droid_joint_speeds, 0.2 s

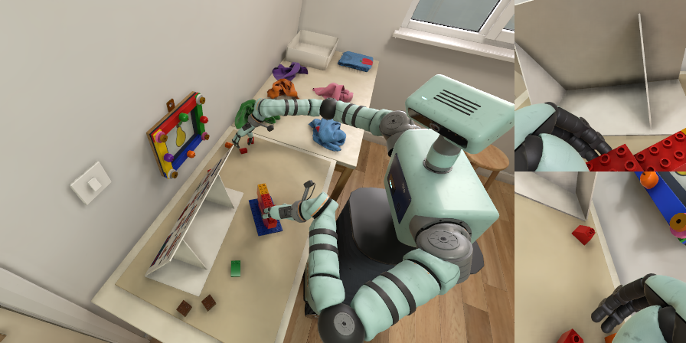R joints 61 57 -37 70 95 -67 6, 668 -312 58, 0 0 -100, 87 49 0, 41, tips 12 12 105, 18 66 105, 3 66 105. L joints 79 58 -66 132 66 -98 156, 502 72 135, 19 -47 -86, -93 -38 0, 26, tips 13 -20 104, 17 -59 105, 3 -59 105. Torso joints 166. Base. Camera 539 528 868, 4 -65 -76, -99 -14 6

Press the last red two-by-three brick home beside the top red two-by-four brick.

[0.00, 0.00, 0.00, 0.00, 0.00, 0.00, 0.00, 0.49, 0.000, 0.000, 0.000, 0.000, 0.000, 0.000, 0.000, 0.000, 0.000, -0.12, -0.06, -0.05, -0.04, -0.20, 0.04, 0.02, 0.86, 0.000, 0.000, 0.000, 0.000, 0.000, 0.000, 0.000, 0.000, 0.000, 0.000, 0.000, 0.000, 0.00]
